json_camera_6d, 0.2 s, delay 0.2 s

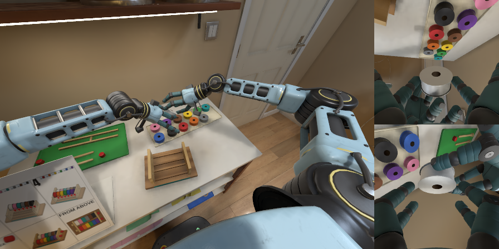R -69 -82 570, -83 32 46, -52 -13 -84, 68, tips 18 -42 131, 19 42 131, -19 40 131, -19 -40 130. L -92 -38 563, 45 7 89, -73 -55 41, 112, tips 19 92 116, 19 -95 113, -19 -35 131, -19 34 131. Base. Camera 1362, 0 -68 -74
{"right": {"position": [-0.069, -0.082, 0.570], "rotation": [0.211, 0.938, -0.274, -0.519, -0.130, -0.845], "gripper": 0.068, "thumb": [0.018, -0.042, 0.131], "index": [0.019, 0.042, 0.131], "middle": [-0.019, 0.040, 0.131], "ring": [-0.019, -0.040, 0.130]}, "left": {"position": [-0.092, -0.038, 0.563], "rotation": [-0.522, 0.830, 0.196, -0.725, -0.553, 0.410], "gripper": 0.112, "thumb": [0.019, 0.092, 0.116], "index": [0.019, -0.095, 0.113], "middle": [-0.019, -0.035, 0.131], "ring": [-0.019, 0.034, 0.131]}, "base": [0.000, 0.000, 0.000]}

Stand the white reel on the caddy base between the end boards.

{"right": {"position": [-0.097, -0.084, 0.605], "rotation": [0.434, 0.900, -0.049, -0.458, 0.173, -0.872], "gripper": 0.067, "thumb": [0.018, -0.042, 0.131], "index": [0.019, 0.041, 0.131], "middle": [-0.019, 0.041, 0.132], "ring": [-0.019, -0.041, 0.131]}, "left": {"position": [-0.109, 0.014, 0.549], "rotation": [-0.723, 0.688, 0.059, -0.613, -0.678, 0.407], "gripper": 0.112, "thumb": [0.019, 0.092, 0.116], "index": [0.019, -0.095, 0.112], "middle": [-0.019, -0.030, 0.130], "ring": [-0.019, 0.029, 0.131]}, "base": [0.000, 0.000, 0.000]}
